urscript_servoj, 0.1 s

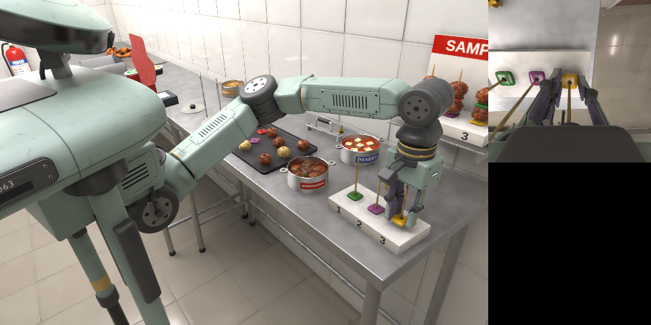R joints 10 112 84 85 69 98 102, 537 -447 60, 0 0 -100, -33 -94 0, 28. Torso joints 589. Base. Camera -48 -569 536, 62 59 -52, 64 -76 -10
servoj([0.1718, 1.9542, 1.4640, 1.4759, 1.1983, 1.7069, 1.7828])
rq_move(196)
set_torso([0.589])
set_base([0.000, 0.000, 0.0000])

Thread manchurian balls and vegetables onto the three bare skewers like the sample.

servoj([0.1686, 1.9464, 1.4689, 1.4863, 1.2045, 1.6968, 1.7793])
rq_move(200)
